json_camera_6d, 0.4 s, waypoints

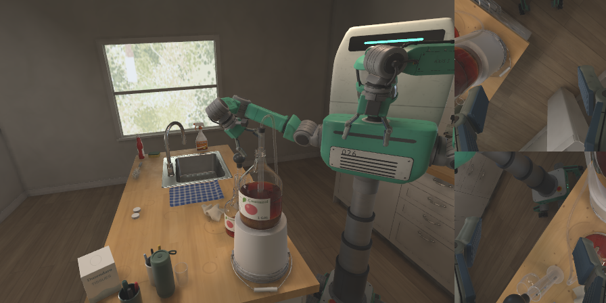R 108 -23 1054, 68 67 28, -64 74 -21, 92. L 400 -35 721, 4 88 48, 87 21 -45, 90. Base. Camera 1709, -5 -93 -36
{"right": {"position": [0.108, -0.023, 1.054], "rotation": [0.348, 0.037, -0.937, -0.640, 0.739, -0.209], "gripper": 0.092}, "left": {"position": [0.400, -0.035, 0.721], "rotation": [0.500, -0.429, 0.753, 0.865, 0.212, -0.454], "gripper": 0.090}, "base": [0.000, 0.000, 0.000]}

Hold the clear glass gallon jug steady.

{"right": {"position": [0.098, -0.055, 1.034], "rotation": [0.281, -0.060, -0.958, -0.739, 0.623, -0.256], "gripper": 0.060}, "left": {"position": [0.348, -0.024, 0.742], "rotation": [0.263, -0.704, 0.659, 0.960, 0.258, -0.108], "gripper": 0.070}, "base": [0.000, 0.000, 0.000]}
